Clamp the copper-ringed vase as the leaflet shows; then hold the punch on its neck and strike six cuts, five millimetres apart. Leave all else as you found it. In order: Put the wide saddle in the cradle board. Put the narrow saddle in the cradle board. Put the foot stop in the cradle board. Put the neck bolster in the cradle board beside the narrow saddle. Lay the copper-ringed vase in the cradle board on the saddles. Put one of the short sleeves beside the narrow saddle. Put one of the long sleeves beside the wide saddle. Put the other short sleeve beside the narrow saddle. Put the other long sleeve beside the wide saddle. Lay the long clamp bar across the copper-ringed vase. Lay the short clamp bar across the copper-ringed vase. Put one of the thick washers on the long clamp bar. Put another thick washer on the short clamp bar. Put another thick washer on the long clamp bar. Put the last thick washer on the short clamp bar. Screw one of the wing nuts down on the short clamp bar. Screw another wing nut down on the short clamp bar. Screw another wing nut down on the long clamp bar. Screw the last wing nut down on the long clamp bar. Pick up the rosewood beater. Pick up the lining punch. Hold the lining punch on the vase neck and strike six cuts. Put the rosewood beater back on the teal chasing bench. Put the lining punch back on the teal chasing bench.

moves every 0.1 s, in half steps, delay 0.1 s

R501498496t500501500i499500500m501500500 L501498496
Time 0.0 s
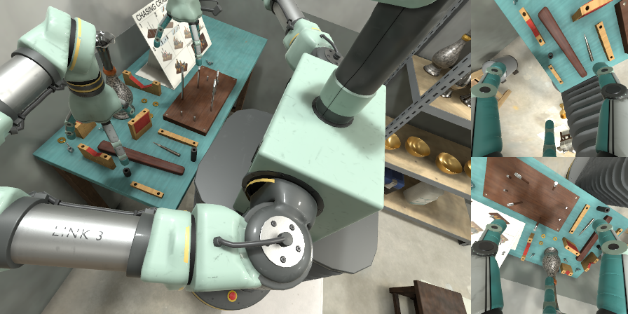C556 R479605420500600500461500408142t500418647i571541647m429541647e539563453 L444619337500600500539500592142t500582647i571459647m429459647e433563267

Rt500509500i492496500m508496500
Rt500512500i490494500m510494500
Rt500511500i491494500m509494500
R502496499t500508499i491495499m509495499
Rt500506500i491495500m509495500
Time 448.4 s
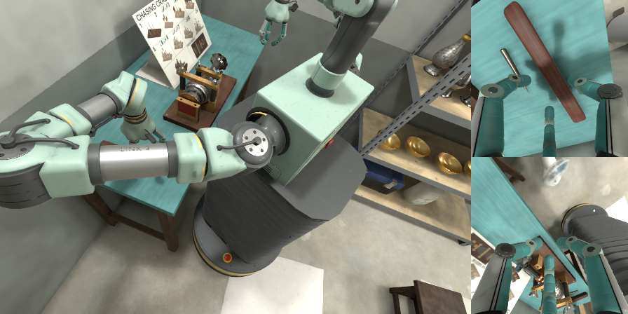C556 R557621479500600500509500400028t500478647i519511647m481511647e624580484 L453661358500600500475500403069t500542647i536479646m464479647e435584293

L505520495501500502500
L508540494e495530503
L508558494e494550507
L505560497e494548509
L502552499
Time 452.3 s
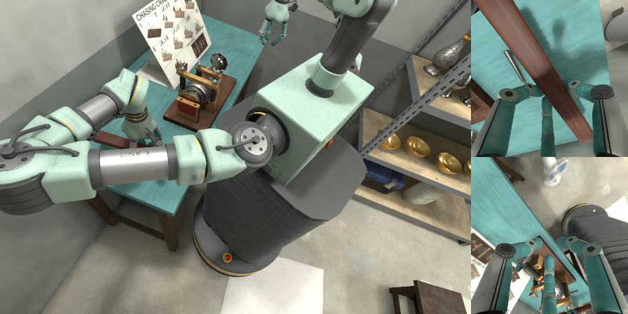C556 R557621479500600500510500400028t500478647i519511647m481511647e624580484 L454658358500600500475500403027t500533647i511489642m489489643e436586291

R501446498e496448501 L501444498e499446504
R501434498e496440501 L501434498e499438504
R501428498e494434500 L502426499e499434504
R502428499e496436501 L502428499e499436504
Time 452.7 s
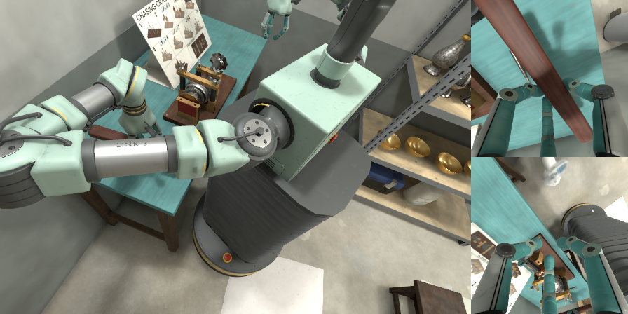C556 R557613479500600500509500400028t500478647i519511647m481511647e624573484 L454650358500600500475500403027t500533647i511489642m489489643e436578291

R502432499e496438501 L502432499e499438504
R502436499e496440501 L501436498e499440504
R502438499e496440501 L501436498e499440504
R502440499e498440501 L501438498e498440506
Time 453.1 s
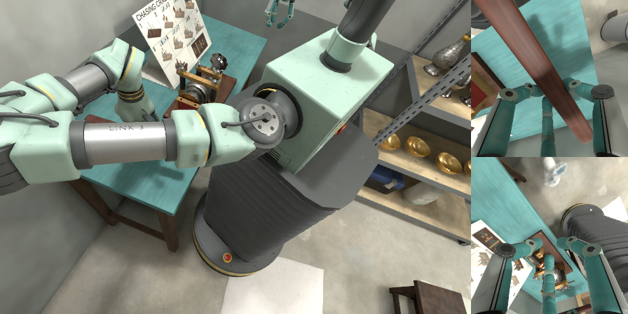C556 R557601479500600500510500400028t500478647i519511647m481511647e624562484 L454639358500600500475500403027t500533647i511489642m489489643e436567291

R502440499e498442501 L502438499e498440506
R501440498e498442501 L502440499e498440506
R501444498e496444501 L502442499e498442506
R501454498e498450501 L502454499e498448508
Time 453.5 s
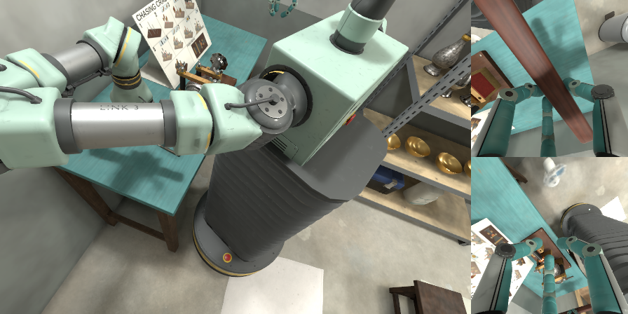C556 R557591479500600500509500400028t500478647i519511647m481511647e624552484 L454629358500600500475500403027t500533647i511489642m489489643e436557291

R502470499e498466501 L501468498e498464508
hold
hold
hold
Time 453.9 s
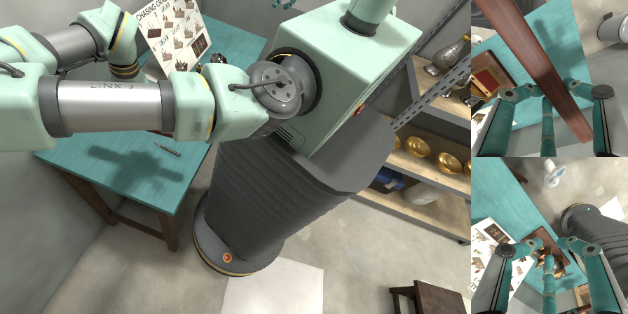C556 R557586479500600500509500400028t500478647i519511647m481511647e624545484 L454623358500600500475500403027t500533647i511489642m489489643e436550291

hold
L502494499
hold
Rt500497501i503501501m498502501
Rt500482505i515509505m485509505
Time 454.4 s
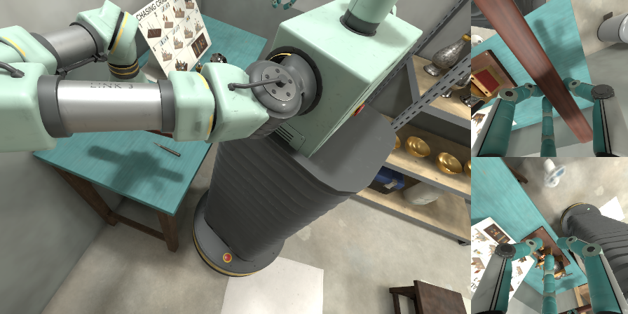C556 R557586479500600500509500400028t500478647i519511647m481511647e624545484 L454623358500600500475500403027t500533647i511489642m489489643e436550291

Rt500466505i533519505m467520505
Rt500452500i541524500m459524500
Rt500457495i538522495m462522495
Rt500474494
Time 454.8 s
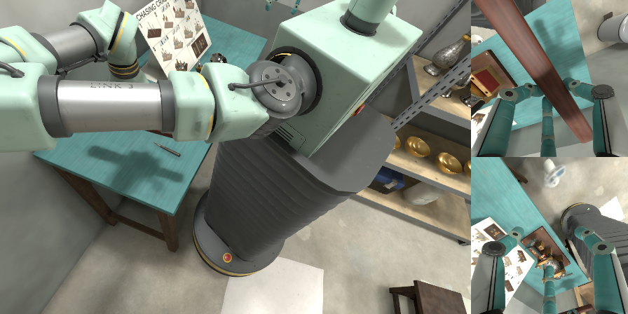C556 R557586479500600500509500400110t500436651i554531651m446531652e624545484 L454623358500600500475500403027t500533647i511489642m489489643e436550291

Rt500489496
hold
hold
hold
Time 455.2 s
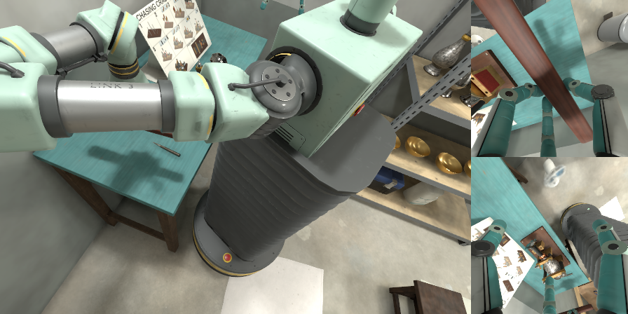C556 R557586479500600500509500400142t500418646i571541647m429541647e624545484 L454623358500600500475500403027t500533647i511489642m489489643e436550291

hold
R489506480500502500500t500506501i496498500m503498500 L488496484
R475514462500504500500t500514501i490494500m510494500 L472496465
R458524441500506500500i490494500 L450496441
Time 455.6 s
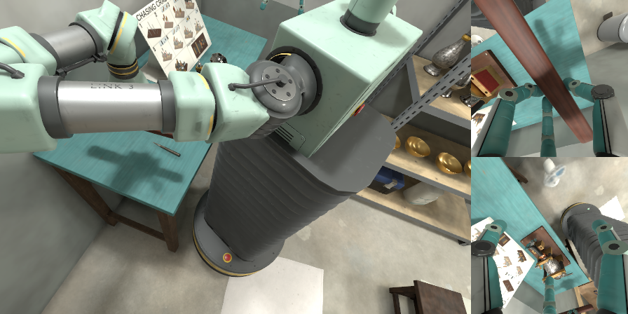C556 R556586478500600500509500400142t500421647i568540647m431540647e624545484 L453623357500600500475500403027t500533647i511489642m489489643e436550291

R449526430500508500500t500509499i491495499m509495499 L436496422
R444530423498508499500t500505499i491495499m508495499 L425496409
R443530422498508501500t500504500i490494500m509495500 L420496406
R443532422498508501500t500505500i489494500m510494500 L420496406
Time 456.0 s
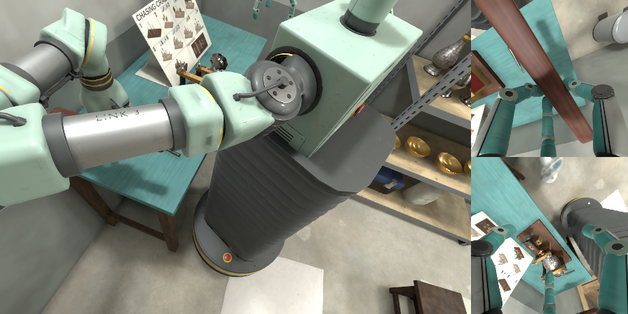C556 R547591467501600500505500400114t500434646i555532646m444532647e614547486 L442623344500600501475501403027t500533647i511489642m489489643e442554276

R444532425498508501500t500506500i489494500m510494500 L426496413
R444534425498508501500t500508500i489494500m510494500 L441496428
R443532426498508501500t500508500i489494498m510494500 L455496446
R444532425498508501500t500508500i490494494m510494496 L474494468
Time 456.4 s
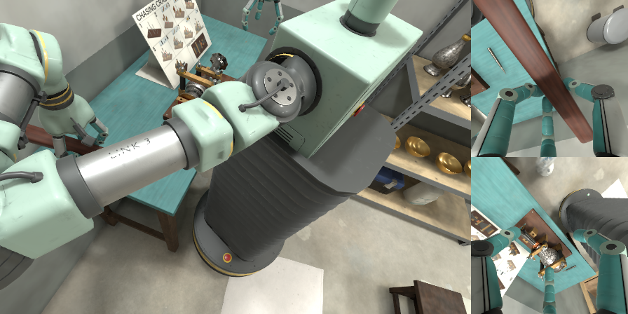C556 R537597454500600499500499400089t500442647i542525646m456525647e599551488 L430623330500600501475501403027t500533647i511489642m489489643e450559263

R446532425498510501500t500508500i490494490m510494492 L490494485
R446532425498510501500t500509500i489493488m511494488
R446532425500508500500t500511496i490494492m511494490
R444532425500508500500t500512492i490494496m510494494
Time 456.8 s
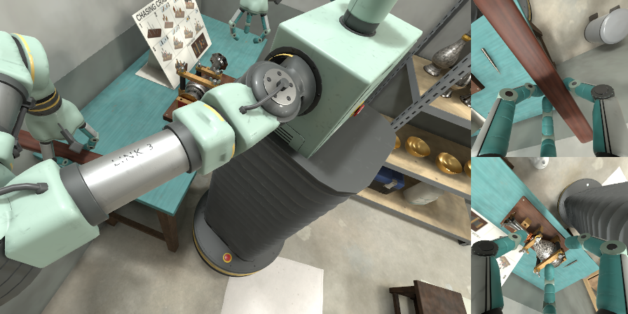C556 R527603441500600498494498400061t500453646i528516635m470517637e582556488 L427623327500600501475501403027t500533647i511489642m489489643e452560261

R444532425500508500500t500512489m509495497
R444532425498510501500t500512490
R446532425498508501500t500510494
R446532425498508501500t500507497
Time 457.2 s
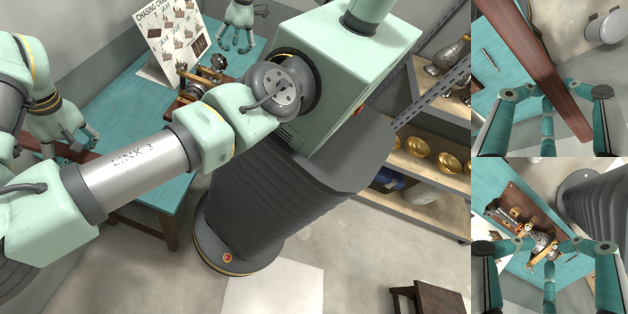C556 R517609429500600498489498401036t500469634i521512633m479512633e564561483 L427623327500600501475500403027t500533647i511489642m489489643e452560261

R446532425498508501500t500505499
R446532425499508502500t500500501i499500500
R446532423499508502500t500495502i496498498m504498498
R446532423499508502500t500503500i499500500m501500500
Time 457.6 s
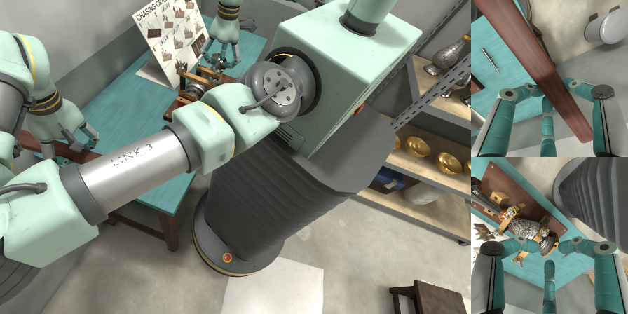C556 R507615416500600497485497401032t500474633i520512633m480512632e549566475 L427623327500600500475500403027t500533647i511489642m489489643e452560261

R444532425498510501500i501500500m499500500
R444532425498510501500m498501501
R444532425498508501500
R446532425499508502500
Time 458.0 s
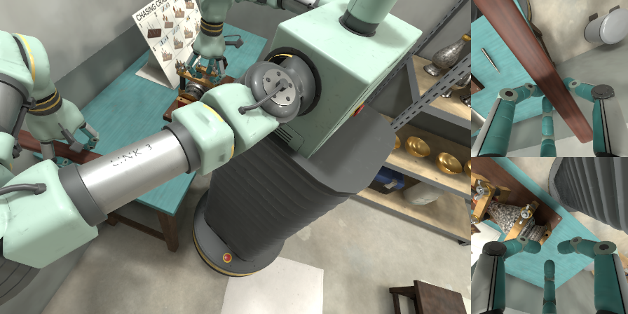C556 R497620403500600496479496402030t500477633i520511632m480511632e536571465 L427623327500600500475500403027t500533647i511489642m489489643e452560261

R446532425499508502500
R446532425499508502500
R444532425498508501500
R446530425498508501500
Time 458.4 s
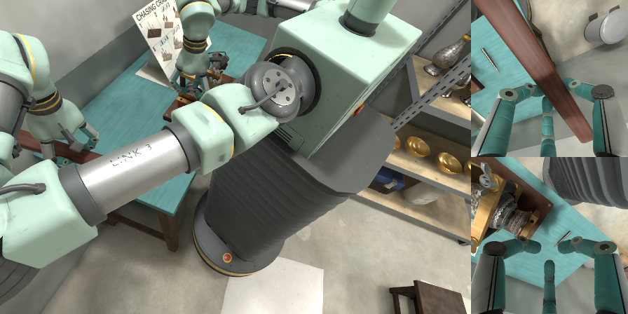C556 R487626390500600496475496403030t500477633i520511632m480511633e526575453 L427623327500600500475500403027t500533647i511489642m489489643e452560261

R446532425498510501500
R446534425499510504500
R447540429499510504500
R453552435499510502500
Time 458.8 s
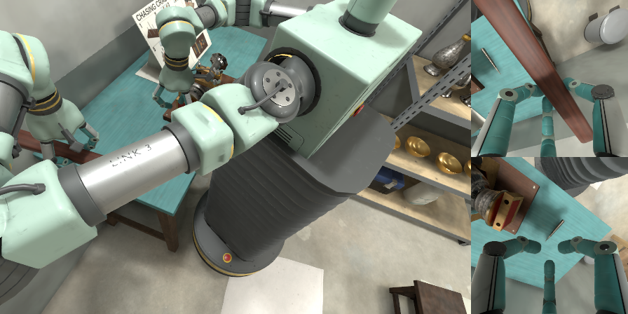C556 R477632378499600495470495405030t500477633i520511632m480511633e518579440 L427623327500600500475500403027t500533647i511489642m489489643e452560261

R461564446498510501500
R473580462498510501500
R484588475499510502500
R495596488499508502500e509552474
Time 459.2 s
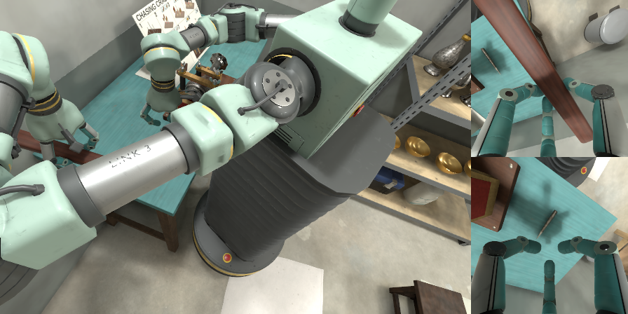C556 R470644369499600494464494407030t500477633i520511632m480511633e515586428 L427623327500600501475500403027t500533647i511489642m489489643e452560261

R499594496499508504500e512550480
R502584501497508503500
R504568501
R504542499
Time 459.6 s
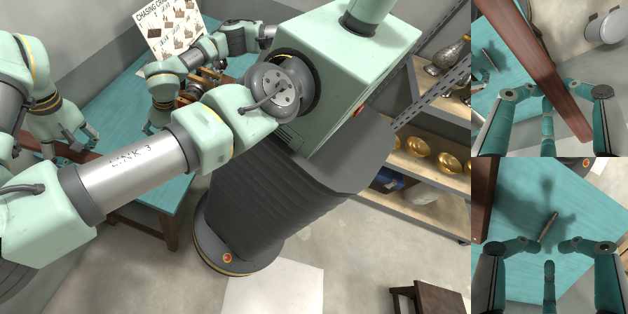C556 R469660368497600494460493409030t500477633i520511632m480511633e517595424 L427623327500600500475500403027t500533647i511489642m489489643e452560261

R504520501
hold
hold
hold
